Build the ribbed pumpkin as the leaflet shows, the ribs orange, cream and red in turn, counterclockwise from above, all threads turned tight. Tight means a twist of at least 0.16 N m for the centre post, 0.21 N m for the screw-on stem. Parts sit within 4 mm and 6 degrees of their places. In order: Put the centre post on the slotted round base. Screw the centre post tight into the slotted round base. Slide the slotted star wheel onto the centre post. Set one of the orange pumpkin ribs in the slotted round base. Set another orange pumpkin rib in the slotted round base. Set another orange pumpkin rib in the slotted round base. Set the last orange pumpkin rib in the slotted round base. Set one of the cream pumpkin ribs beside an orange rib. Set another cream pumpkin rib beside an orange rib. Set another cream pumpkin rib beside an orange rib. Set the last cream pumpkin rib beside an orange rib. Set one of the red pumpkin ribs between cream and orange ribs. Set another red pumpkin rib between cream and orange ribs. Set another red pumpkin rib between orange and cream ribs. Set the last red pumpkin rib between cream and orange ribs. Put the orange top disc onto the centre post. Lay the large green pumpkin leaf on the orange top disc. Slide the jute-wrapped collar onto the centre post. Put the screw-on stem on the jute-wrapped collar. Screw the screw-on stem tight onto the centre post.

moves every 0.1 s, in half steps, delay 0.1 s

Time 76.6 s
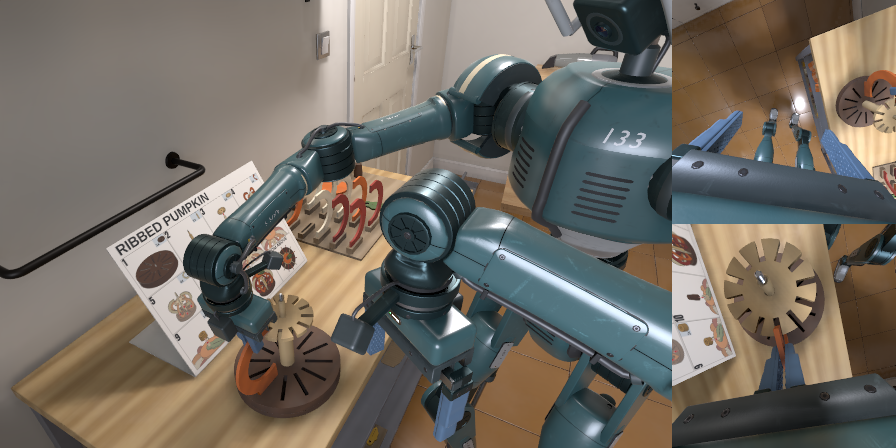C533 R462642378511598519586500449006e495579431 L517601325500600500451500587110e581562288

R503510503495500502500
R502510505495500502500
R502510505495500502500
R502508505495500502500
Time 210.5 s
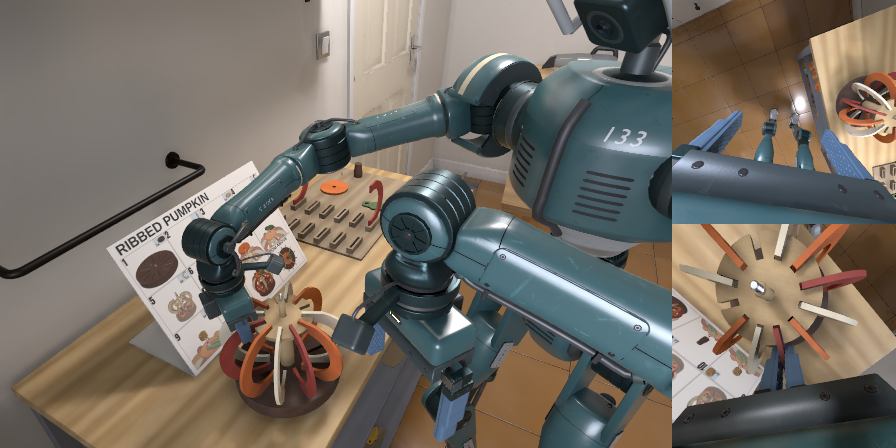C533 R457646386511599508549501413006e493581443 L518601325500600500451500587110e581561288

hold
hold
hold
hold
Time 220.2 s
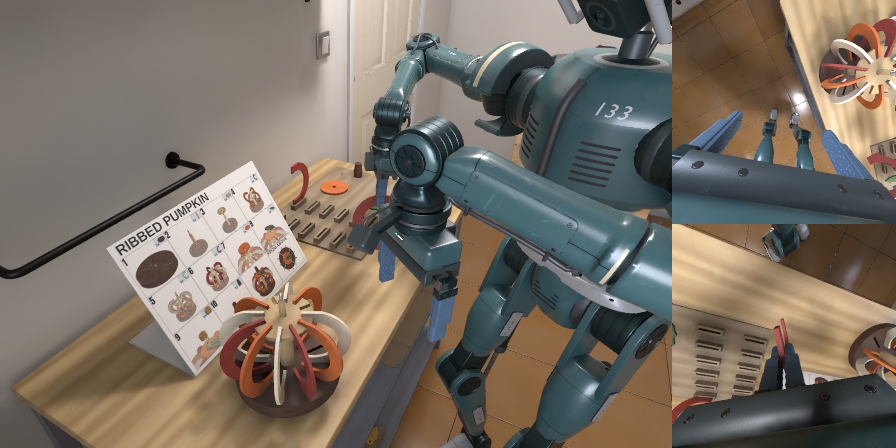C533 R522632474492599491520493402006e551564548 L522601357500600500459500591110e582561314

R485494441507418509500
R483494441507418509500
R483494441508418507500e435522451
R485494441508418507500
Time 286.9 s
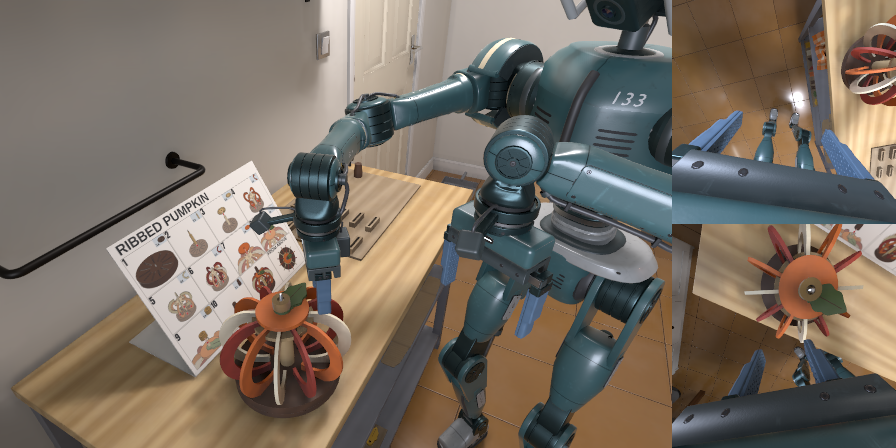C533 R491621384500600500484500599055e514573457 L547601357500600500442500581110e614562327

R509514580500520500500
R512518607500526500500
R514520620501530498500
R514522624501532498500
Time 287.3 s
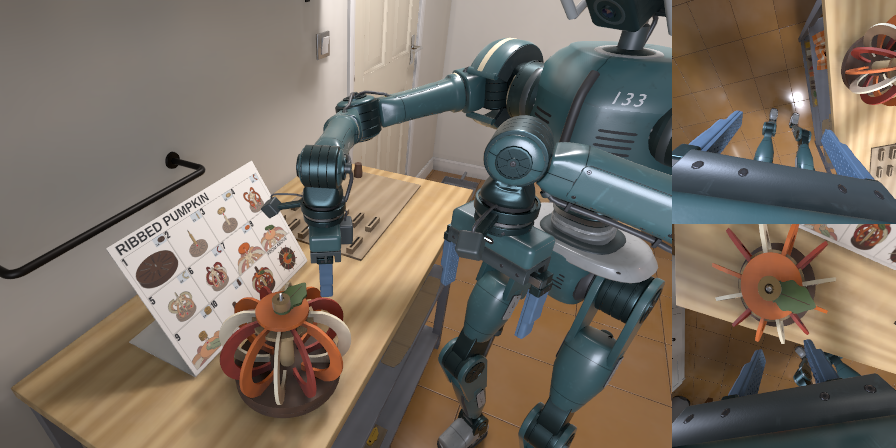C533 R493624403499600500500500600055e508578479 L547601357500600500442500581110e614562327

R514522624501532498500
R513522624501530498500
R513522624503530499500
R514522624502532501500
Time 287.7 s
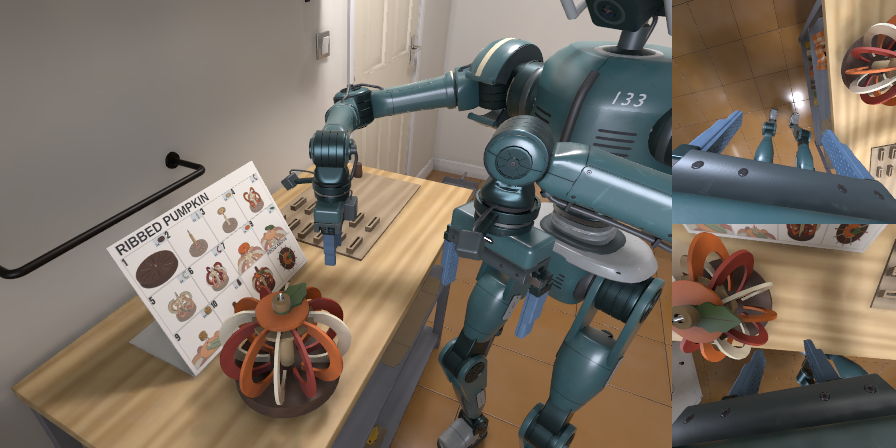C533 R496629429500600500523500597055e511579506 L547601357500600500442500581110e614562327

R515520623500532500500
R515520623501530498500
R515522623501530498500
R513522622501532498500
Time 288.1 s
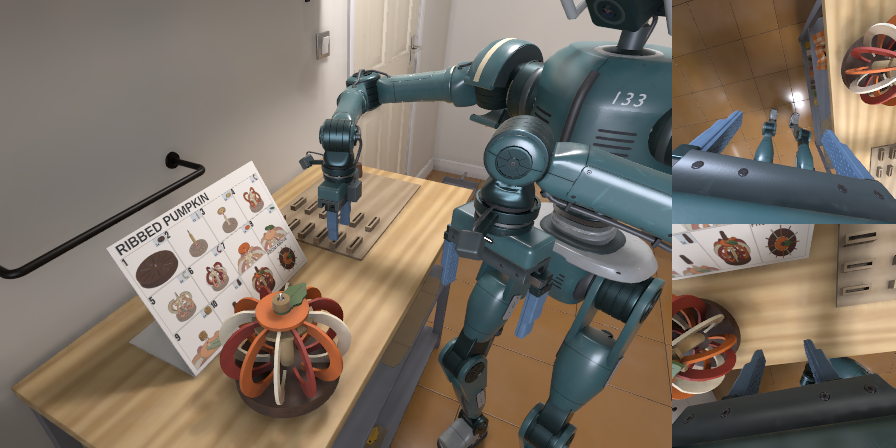C533 R500634456500600500545500589055e521575532 L547601357500600500442500581110e614562327

R513522622501532498500
R513522622502530501500
R513522622502530501500
R513522622501532498500
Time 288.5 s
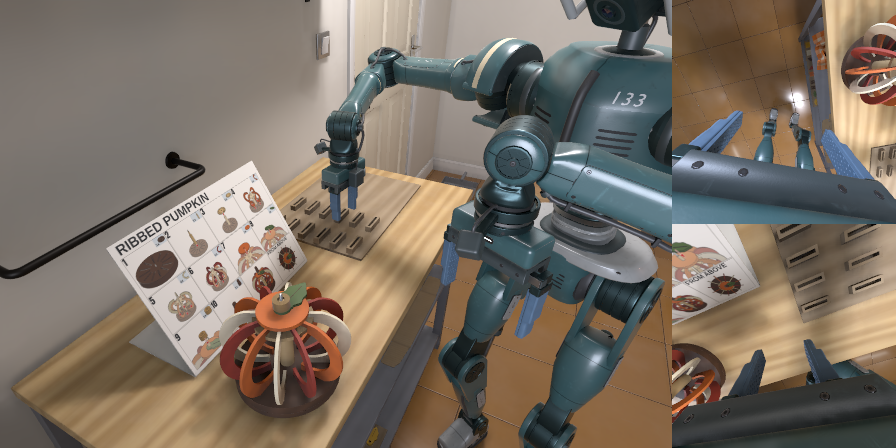C533 R502638483500600500564500577055e537563550 L547601357500600500442500581110e614562327

R513520622501532498500
R513520622500530500500e576446538
R513522622500530500500
R513522622500532500500
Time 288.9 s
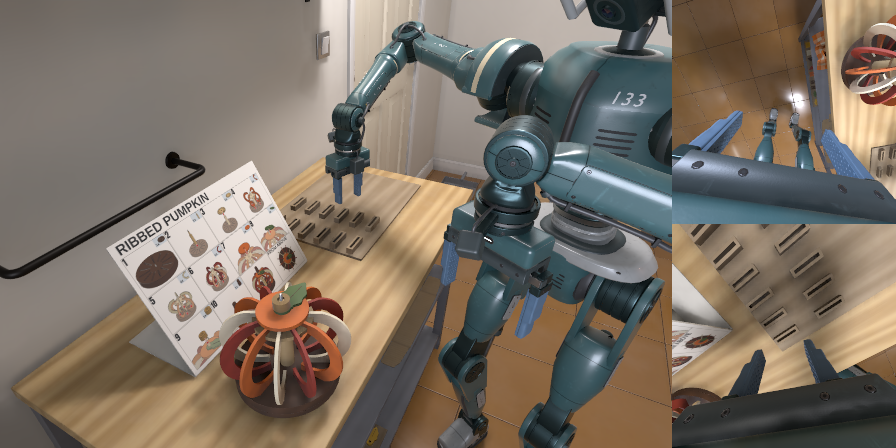C533 R506643509500600500580500560055e553551558 L547601357500600500442500581110e614562327

R513522624502532501500
R513522624502530501500
R513522622500530500500e539486510
R513522622500530500500
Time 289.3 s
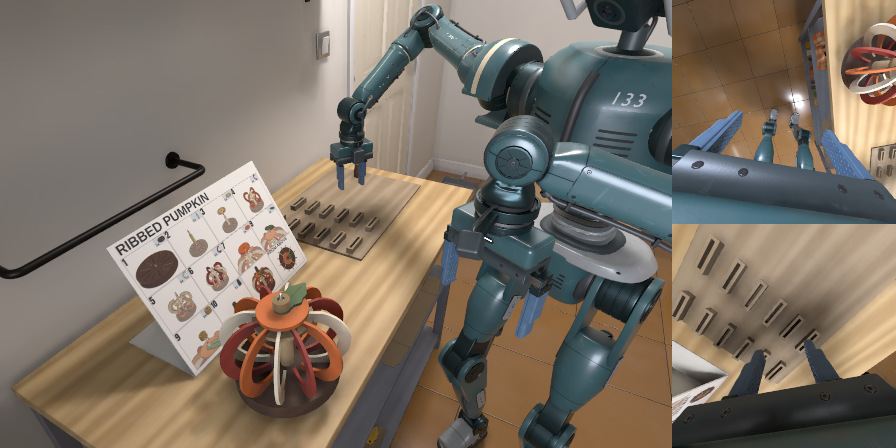C533 R509648536500600500592500539055e563545560 L547601357500600500442500581110e614561327

R511522621500530500500
R513520624503532499500
R513520624503532499500
R511522623500530500500e510528508
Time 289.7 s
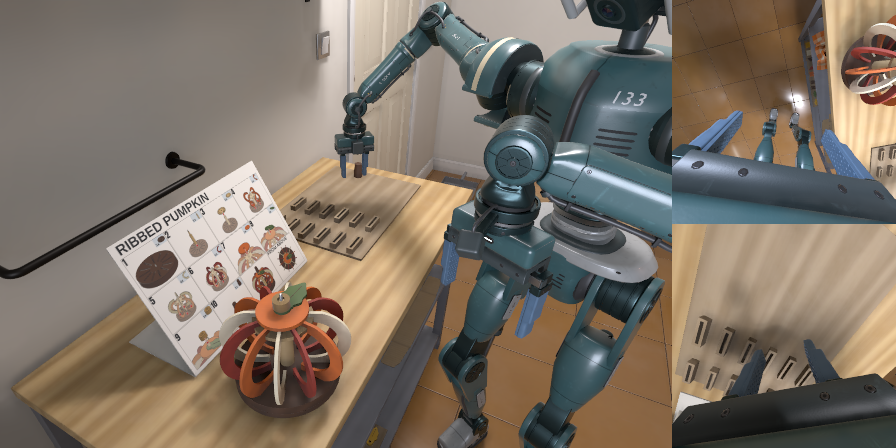C533 R512652563500600500599500517055e566546562 L547601357500600500442500581110e614561327

R511522621500530500500
R513522622502530501500
R513522622502530501500
R511520617502530501500
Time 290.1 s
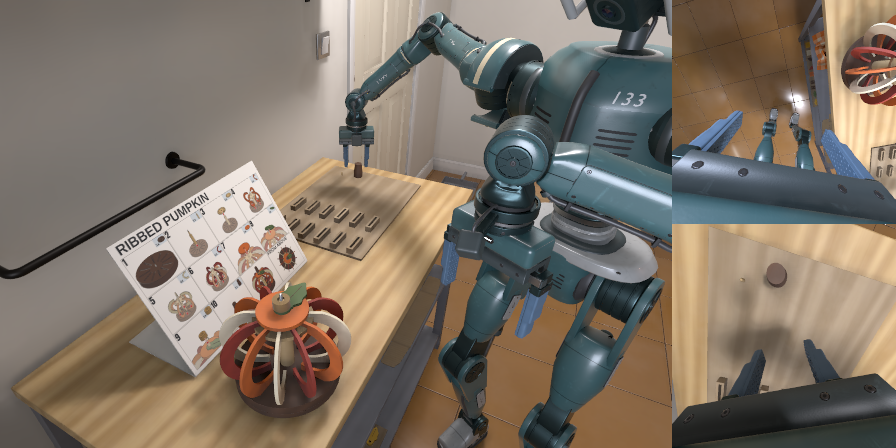C533 R515657590500600500600500494055e565555563 L547601357500600500442500581110e614562327

R510514591502522501500
R506510560502514501500
R502504530
hold
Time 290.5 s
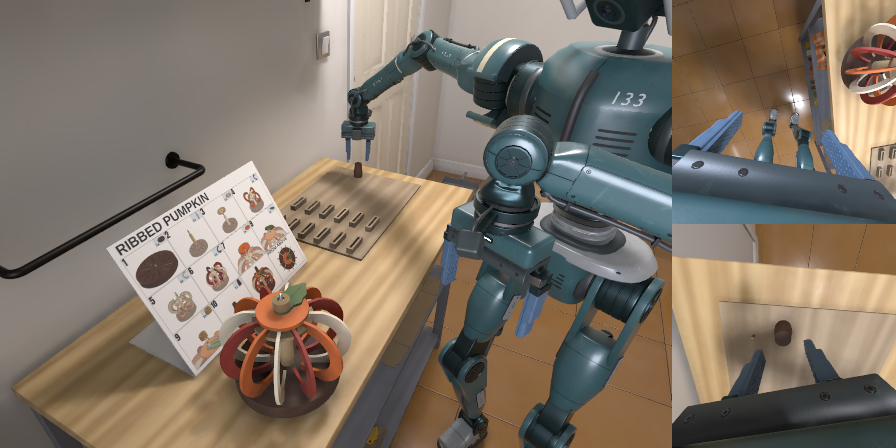C533 R517660606500600500598500480055e561563562 L547601357500600500442500581110e614562327

R501500503501502498500
hold
R500500500500500500500
hold
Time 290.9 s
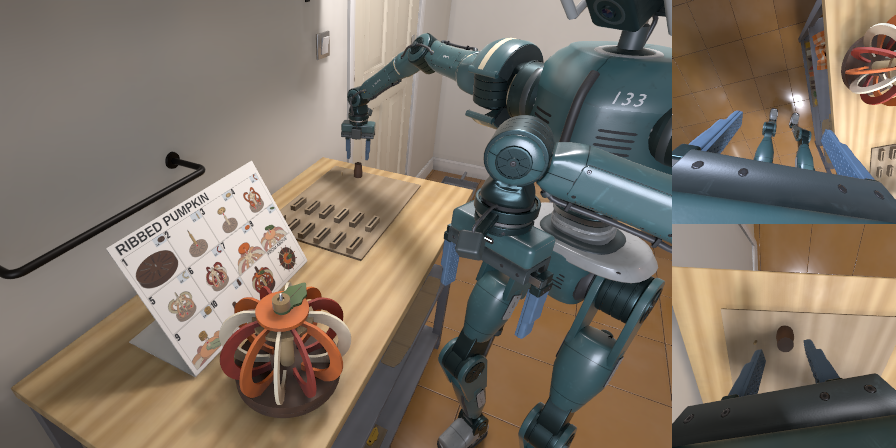C533 R517660607500600500598500479055e560564562 L547601357500600500442500581110e614562327

hold
R501516498
R503532499e501528498
R500536500e516548502
R499536502e527564501
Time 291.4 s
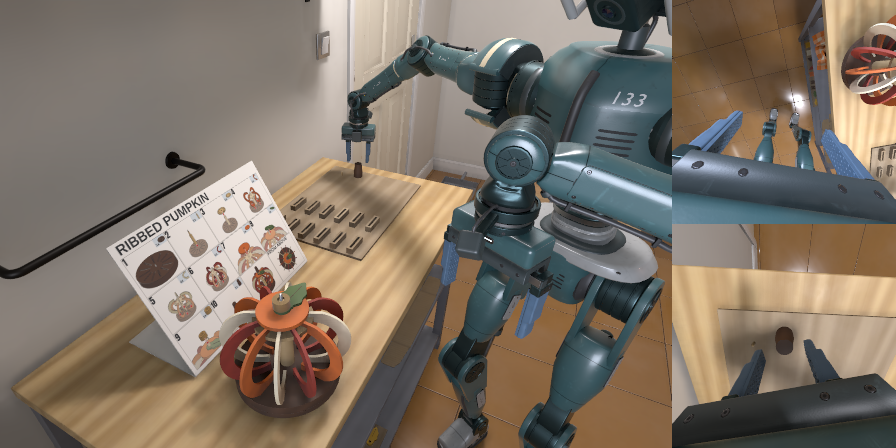C533 R517665607500600500598500479055e562569562 L547601357500600500442500581110e614561327

R499538502e525570494
R499538502502500501500e520568492
R497538501e507562488
R497530501e501546485
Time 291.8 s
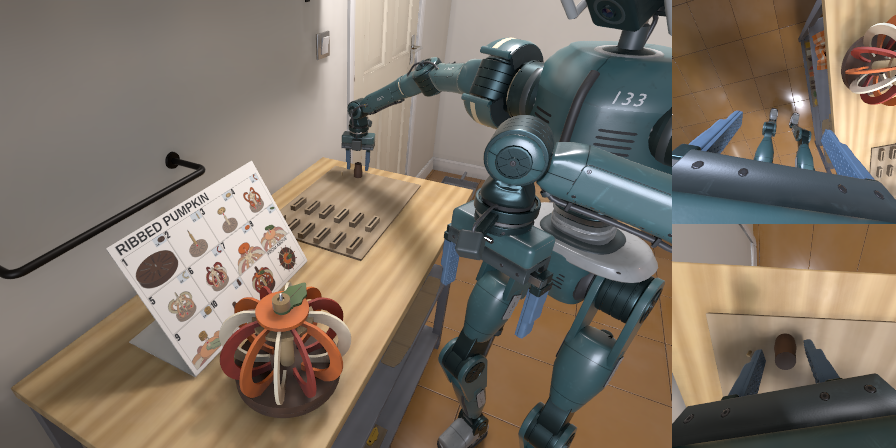C533 R518673607500600500598500479055e565584561 L547601357500600500442500581110e614562327

R500514500
hold
hold
hold
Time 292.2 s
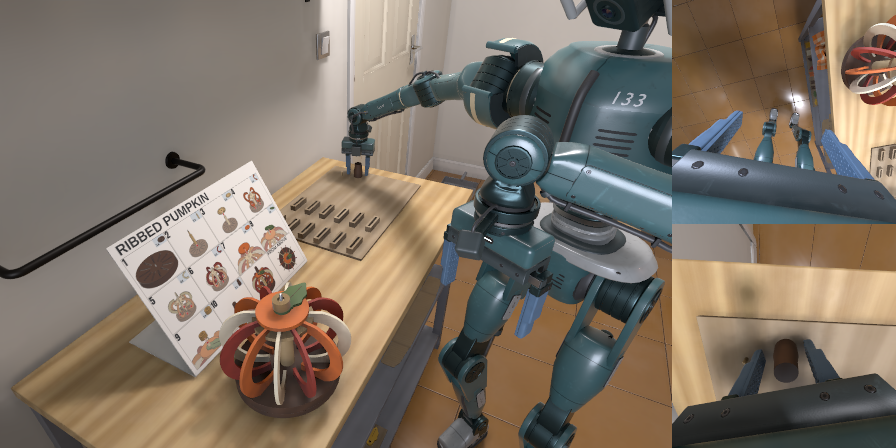C533 R518676607500600500598500479055e565587560 L547601357500600500442500581110e614562327

R498500499500500500460
R498500499500500500460
R500500500500500500460
R500500500500500500460
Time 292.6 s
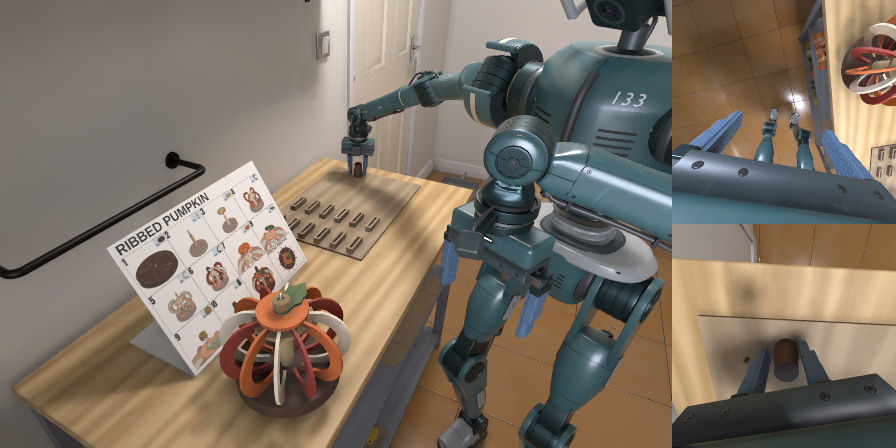C533 R517676607500600500598500479032e565587560 L547601357500600500442500581110e614562327

hold
hold
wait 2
R500482500
R499462497500498500500e526480511
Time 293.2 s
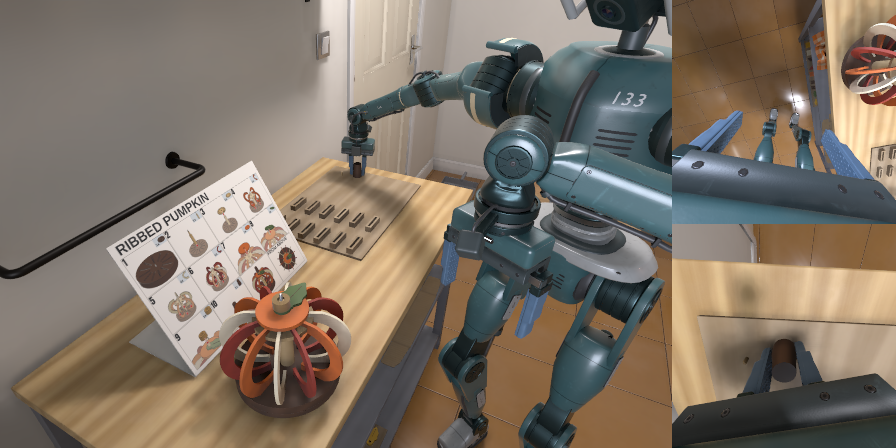C533 R517675607500600500598500479031e566585560 L547601357500600500442500581110e614562327

R497448484500494500500
R495444466500488500500
R487454429498478499500
R480468397498466499500
